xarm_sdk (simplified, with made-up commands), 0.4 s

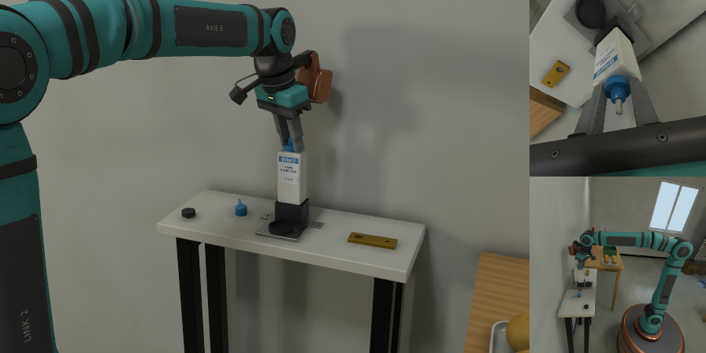R 649 -213 174, 20 -16 -97, 62 78 0, 29. Camera -397 -452 506, 90 25 -35, 27 -96 -1
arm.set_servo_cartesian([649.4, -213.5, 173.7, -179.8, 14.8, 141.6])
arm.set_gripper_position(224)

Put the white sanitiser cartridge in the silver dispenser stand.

arm.set_servo_cartesian([649.2, -213.0, 138.9, -179.9, 15.1, 141.6])
arm.set_gripper_position(163)
